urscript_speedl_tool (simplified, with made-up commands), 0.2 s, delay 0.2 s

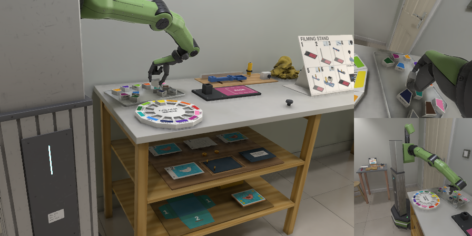R -76 412 1448, -25 96 -7, -96 -24 16, 18, tips 15 24 124, 15 69 125, 6 45 63, -10 43 56. Base. Camera 488, 2 38 93, 100 -6 0

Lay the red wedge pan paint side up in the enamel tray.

speedl(in_tool([-0.009, 0.005, 0.002, -0.10, -0.42, -0.55]), a=5)
rq_move(249)
set_thumb([0.000, 0.000, 0.000])
set_index([0.000, 0.000, 0.000])
set_middle([0.000, 0.000, 0.000])
set_ring([0.000, 0.000, 0.000])
set_base([0.000, 0.000, 0.00])
